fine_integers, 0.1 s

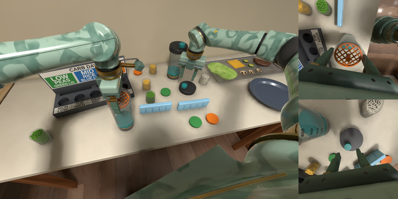R 485 -432 104, 0 -1 -100, -77 -64 1, 48. L 427 -57 181, 0 0 -100, -91 41 0, 87. Base. Head -26 51. Camera 126 -33 530, 57 -28 -78, -44 -90 0
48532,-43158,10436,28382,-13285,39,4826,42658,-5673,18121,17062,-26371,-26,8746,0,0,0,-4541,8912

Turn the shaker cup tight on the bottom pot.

48641,-43193,10385,28382,-13266,38,4826,42698,-5693,16979,10435,-29626,-32,7700,-6,-9,-2,-4537,8912
